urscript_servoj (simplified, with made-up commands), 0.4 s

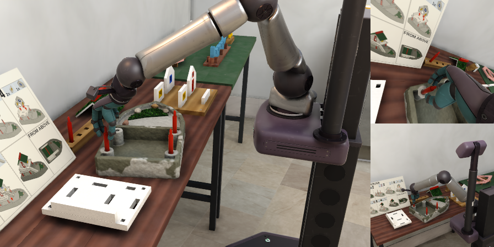R joints -64 43 -36 85 -14 43 78, 556 294 114, 0 2 -100, 88 -48 -1, 27, tips 15 26 124, 24 68 125, 6 68 125, -10 40 66, -21 39 59. Torso joints 645. Camera 50 1208 635, 25 -87 -43, -96 -29 1
servoj([-1.1184, 0.7524, -0.6260, 1.4902, -0.2498, 0.7439, 1.3657])
rq_move(182)
set_thumb([0.015, 0.026, 0.124])
set_index([0.024, 0.068, 0.125])
set_middle([0.006, 0.068, 0.125])
set_ring([-0.010, 0.040, 0.066])
set_little([-0.021, 0.039, 0.059])
set_torso([0.645])

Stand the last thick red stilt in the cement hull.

servoj([-1.1036, 0.6808, -0.6287, 1.4335, -0.2528, 0.8445, 1.3016])
rq_move(168)
set_thumb([0.015, 0.023, 0.124])
set_index([0.024, 0.071, 0.125])
set_middle([0.007, 0.071, 0.125])
set_little([-0.022, 0.039, 0.058])
